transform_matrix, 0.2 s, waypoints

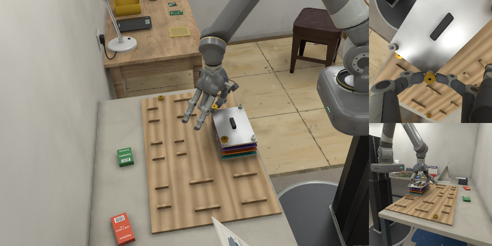R 526 -66 100, 0 0 -100, 68 73 0, 22, tips 0 -25 158, 30 124 157, 0 20 160, -30 124 157. Base. Camera 560 1025 966, 6 -76 -65, -100 -2 -7
matrix: -0.729 0.685 0.003 0.526 0.685 0.729 0.000 -0.066 -0.002 0.001 -1.000 0.100; gripper: 0.022; thumb: 0.000 -0.025 0.158; index: 0.030 0.124 0.157; middle: 0.000 0.020 0.160; ring: -0.030 0.124 0.157
base: 0.000 0.000 0.000

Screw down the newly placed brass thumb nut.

matrix: -0.387 0.922 0.002 0.526 0.922 0.387 -0.002 -0.067 -0.002 0.001 -1.000 0.100; gripper: 0.005; thumb: 0.000 -0.021 0.155; index: 0.030 0.118 0.163; middle: 0.000 0.012 0.157; ring: -0.030 0.117 0.163
